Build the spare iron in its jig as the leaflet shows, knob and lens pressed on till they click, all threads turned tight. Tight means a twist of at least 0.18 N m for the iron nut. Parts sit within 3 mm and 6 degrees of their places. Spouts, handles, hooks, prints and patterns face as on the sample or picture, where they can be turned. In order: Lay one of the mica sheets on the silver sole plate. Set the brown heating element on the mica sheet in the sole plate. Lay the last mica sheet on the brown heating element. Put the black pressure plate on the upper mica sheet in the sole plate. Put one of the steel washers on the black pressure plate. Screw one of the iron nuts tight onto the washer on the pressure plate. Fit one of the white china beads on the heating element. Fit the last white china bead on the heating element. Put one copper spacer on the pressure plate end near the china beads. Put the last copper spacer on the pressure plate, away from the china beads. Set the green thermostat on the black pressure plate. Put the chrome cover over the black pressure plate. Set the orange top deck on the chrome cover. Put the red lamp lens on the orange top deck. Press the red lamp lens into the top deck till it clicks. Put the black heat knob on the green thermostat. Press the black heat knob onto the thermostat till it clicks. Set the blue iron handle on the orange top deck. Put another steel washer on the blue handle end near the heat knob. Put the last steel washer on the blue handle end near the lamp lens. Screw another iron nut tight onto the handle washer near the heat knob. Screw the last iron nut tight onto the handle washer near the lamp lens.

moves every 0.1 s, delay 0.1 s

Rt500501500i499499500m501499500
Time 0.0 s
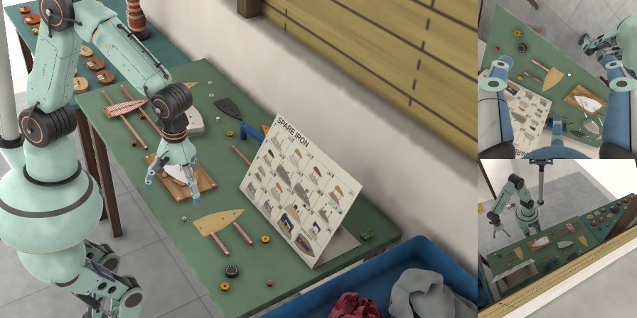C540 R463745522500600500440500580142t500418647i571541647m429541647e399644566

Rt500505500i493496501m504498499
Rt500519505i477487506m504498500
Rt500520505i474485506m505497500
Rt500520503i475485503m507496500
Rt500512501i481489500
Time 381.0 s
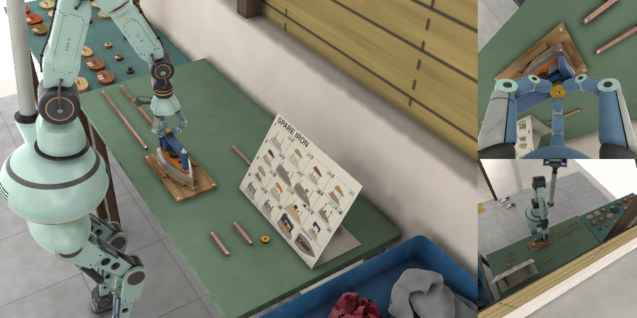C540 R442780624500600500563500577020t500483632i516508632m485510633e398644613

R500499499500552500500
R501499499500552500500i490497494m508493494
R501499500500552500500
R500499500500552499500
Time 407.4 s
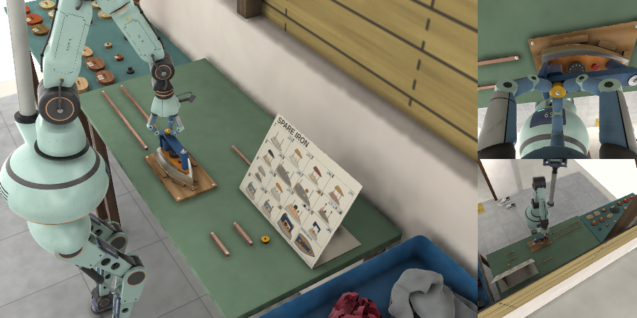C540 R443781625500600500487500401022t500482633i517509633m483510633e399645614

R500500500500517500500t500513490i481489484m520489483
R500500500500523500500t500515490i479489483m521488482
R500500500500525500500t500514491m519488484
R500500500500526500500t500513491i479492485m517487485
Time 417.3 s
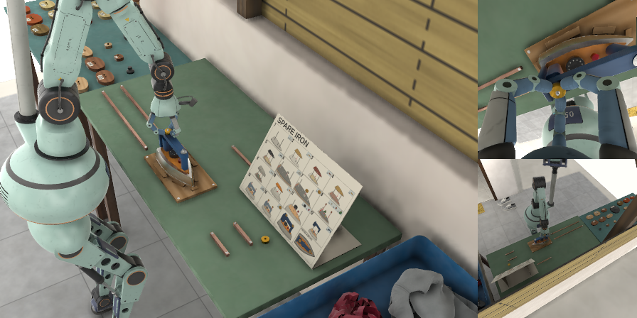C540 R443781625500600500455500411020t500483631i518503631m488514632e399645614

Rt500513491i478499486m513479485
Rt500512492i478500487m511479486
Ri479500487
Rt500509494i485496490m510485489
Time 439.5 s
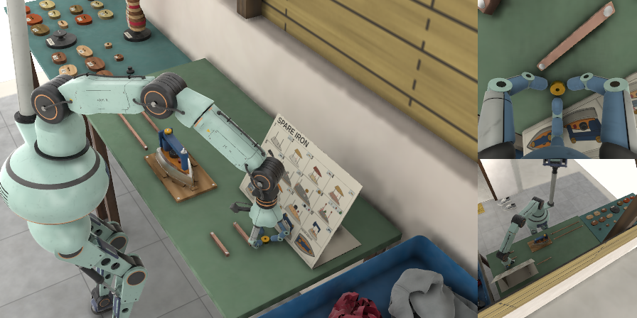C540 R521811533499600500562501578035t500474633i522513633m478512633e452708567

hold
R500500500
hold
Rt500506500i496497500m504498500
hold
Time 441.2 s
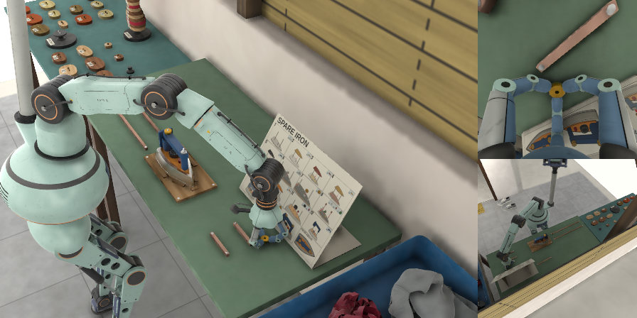C540 R521811533499600500562501578021t500481632i516508632m484509632e452708567

R492474508500495500500
R482472519500488500500
R472476530501481500500
R467478535500478501500
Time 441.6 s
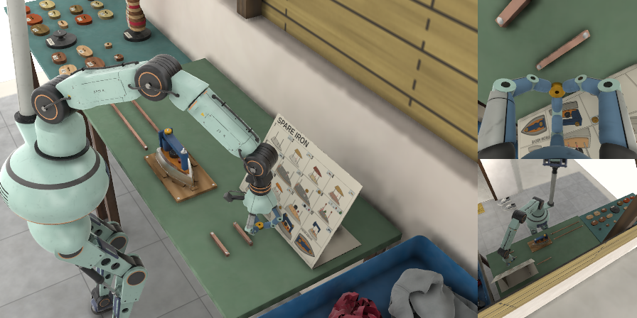C540 R513799541501600500548500588021t500481632i516508632m484509632e447690573

R465480536500477501500t500503499i496498498m505497497
R465482536500477501500t500504498i495497497m506497496
R465483536500477501500m507496496
R465483537501477501500
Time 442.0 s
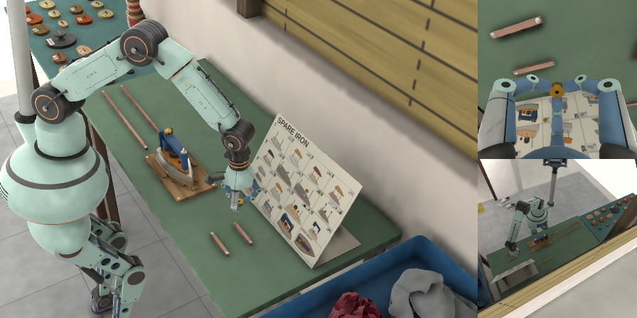C540 R500792554500600499519500598020t500481632i516508631m484509632e440676581

R465482537501477501500
R465483537500477501500m506496497
R466483537500477501500
R466483536501477501500
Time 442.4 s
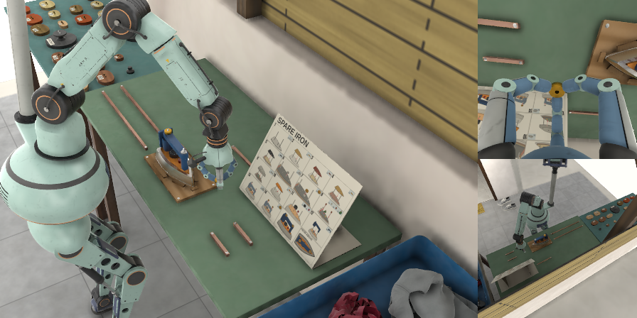C540 R483784573500600499480501598020t500481632i516508631m484509632e426659593

R466483536501477501500
R466483536500477500500
R466484536500478501500
R467485535501478501500
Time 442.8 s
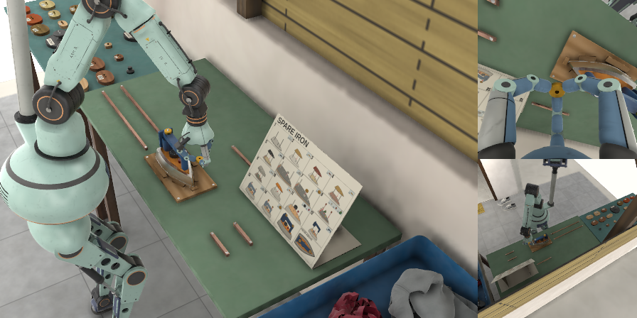C540 R469777586501600499451501587020t500481632i516508631m484508632e415651600

R470488532501479501500
R479497522500486501500
R488506513500492501500
R496507506
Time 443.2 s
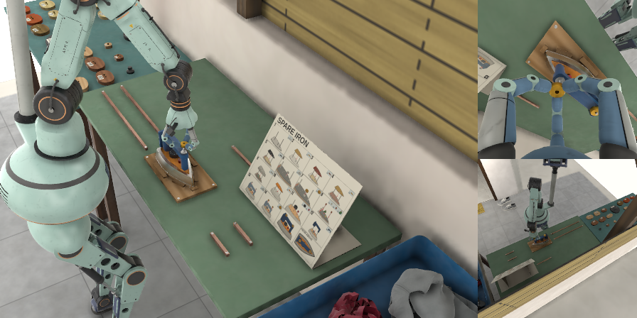C540 R458774598500600499430501572020t500481632i516508631m484508632e403645606

R500502501
R500500500501500500500
hold
hold
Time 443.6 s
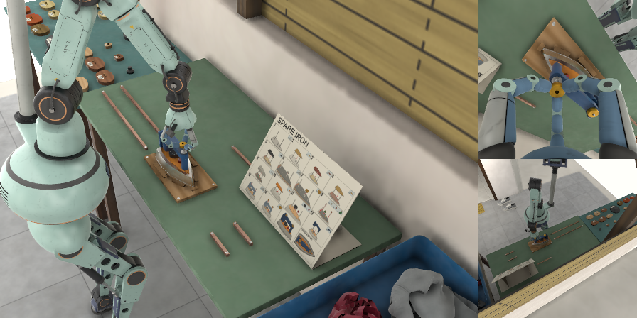C540 R457775599500600500429500571020t500481632i516508631m484508632e403645606

R501502499
R501504499
R500505500
R500504500
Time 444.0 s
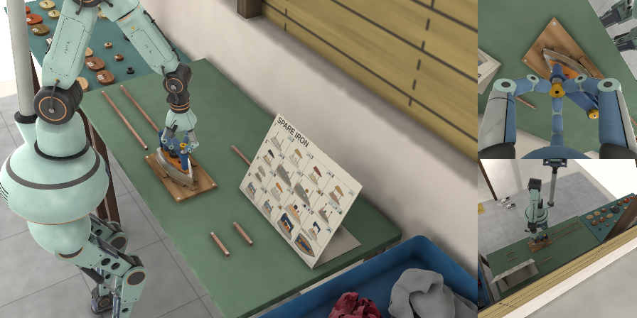C540 R458777599500600500429499571020t500481632i516508631m484508632e404646606

R500504500
R500503500
R500502500
Ri495497497m506495495
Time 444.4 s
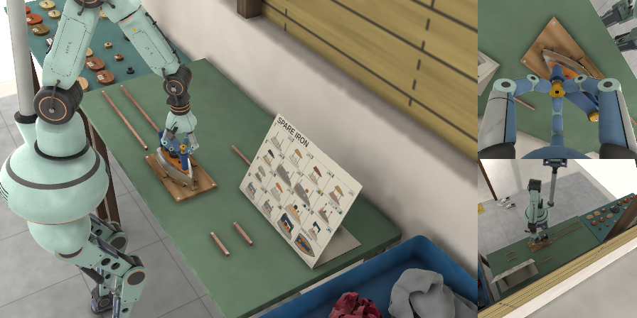C540 R457778599500600500429499571020t500481632i516508631m484509632e406646606

hold
hold
R500502500
R500503500
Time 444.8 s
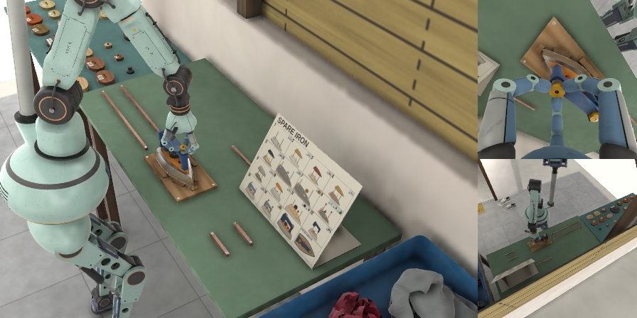C540 R458778599500600500429499571020t500481632i516508631m484508631e406646606

R500504500
R499503500
R499502500
hold
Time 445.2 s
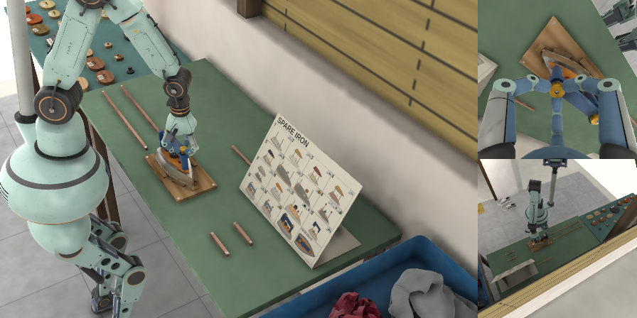C540 R457780599500600500429499571020t500481632i516508631m484508631e407647606

R500500500
hold
R500500500500504500500t500505498i494497497
R500500499500522500500i493496496m507495495
R501500499500541500500
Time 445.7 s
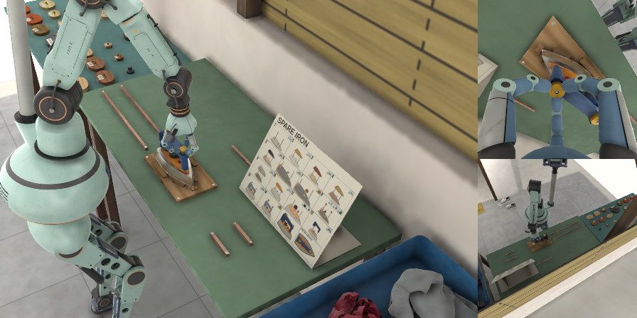C540 R457780599500600500434499575020t500481632i516508631m484508631e407647606

R501500499500550500500m508495495
R500500499500551500500
R500500499500552500500
R500500499500552500500
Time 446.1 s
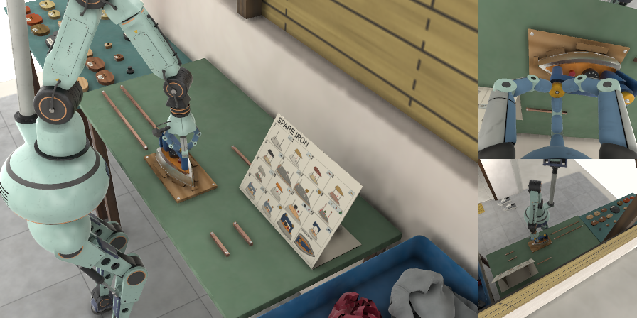C540 R458780599500600500492500600020t500482632i515508632m484509632e407647606

R500500499500552500500
R500500499500552500500
R500500499500552500500
R500500499500552500500
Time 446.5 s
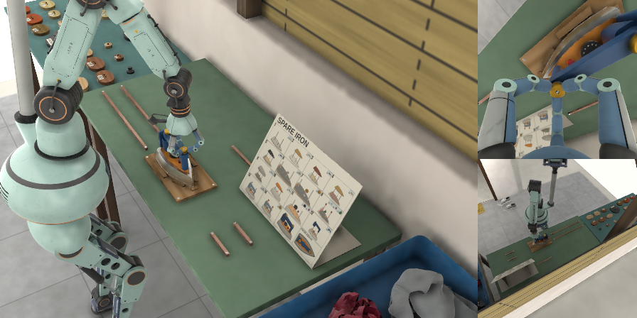C540 R458780599500600500564500577020t500482632i516508632m484509632e407647606

R499499499500552500500
R499499499500551500500
R499500499500552500500
R499500499500552500500
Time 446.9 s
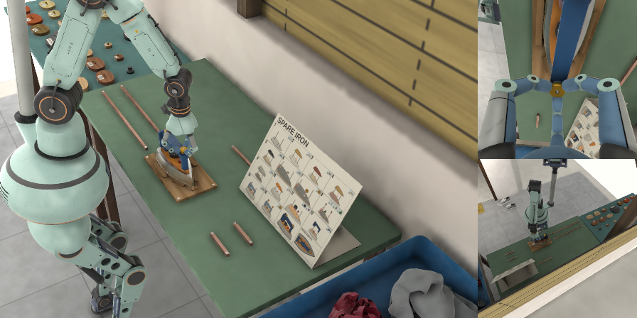C540 R458780599499600500600501509020t500482632i516507632m485509632e407647606

R499500499500551500500i492497495m507493495
R499500499500552499500
R499499500500552499500
R499499500500552500500
